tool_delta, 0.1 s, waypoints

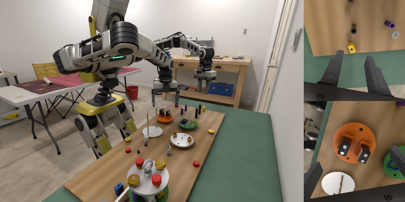R 63 315 759, 0 100 0, 100 0 5, 110. L 288 280 855, 0 100 0, -63 0 78, 35. Base. Camera 424, -1 36 93, 100 2 0

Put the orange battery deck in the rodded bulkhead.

R500500505500500500500 L500500500500500501500 B500500501
